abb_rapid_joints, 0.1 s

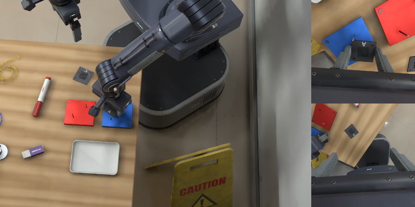R joints -45 41 -2 63 -13 90 45, 438 82 245, 0 0 -100, 0 -100 0, 110. L joints 16 24 9 109 -30 48 32, 424 287 25, 1 -2 -100, 34 -94 2, 50. Torso joints 386. Camera 696 845 1491, -24 -31 -92, -84 55 4
T_ROB_R: MoveAbsJ [-45.1,41.2,-1.8,63.2,-13.2,89.8,45.3], vmax, fine, tool0;
T_ROB_R: g_MoveTo 110.0;
T_ROB_L: MoveAbsJ [16.4,24.0,8.7,108.9,-30.3,48.2,31.9], vmax, fine, tool0;
T_ROB_L: g_MoveTo 49.7;
Set_torso [386.1];

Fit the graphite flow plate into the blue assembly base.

T_ROB_L: MoveAbsJ [16.5,23.7,8.8,108.8,-29.9,48.5,31.6], vmax, fine, tool0;
T_ROB_L: g_MoveTo 45.7;
